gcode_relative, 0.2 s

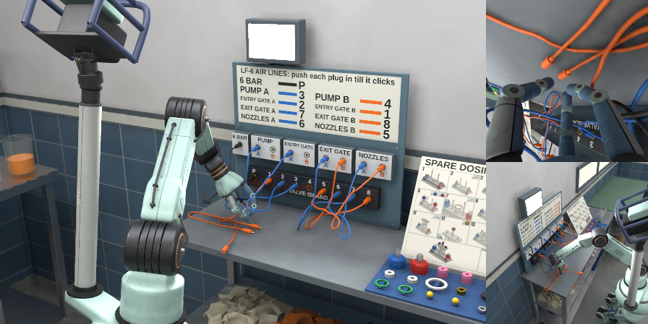R 506 229 913, 28 -51 -81, 90 42 5, 16, tips 0 -32 147, 7 4 146, -8 4 147. Base. Camera -728 -995 1677, 67 67 -32, 70 -71 -3

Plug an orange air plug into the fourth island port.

G91 G1 X3.6 Y-11.1 Z-10.2 A0.0 B0.0 C0.0 S14.7
